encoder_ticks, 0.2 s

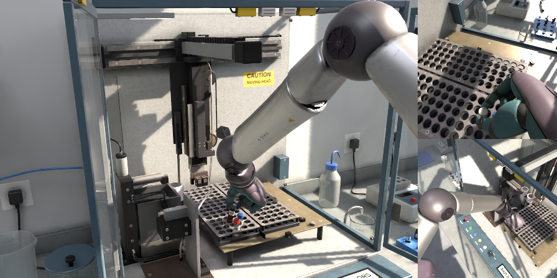R joints -55 54 0 75 127 -37 -30, 513 506 68, 21 53 -82, 74 -63 -22, 4, tips 16 33 124, 16 58 126, 7 45 62, -10 43 56, -22 42 51. Torso joints 811. Camera -308 236 496, 89 36 -28, 37 -93 -3
1418,2662,2049,2904,3498,1624,1703,4,16,33,124,16,58,126,7,45,62,-10,43,56,-22,42,51,811

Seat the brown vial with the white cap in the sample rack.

1360,2687,2007,2885,3458,1574,1740,0,17,43,121,17,49,123,7,45,62,-10,43,56,-22,42,51,811
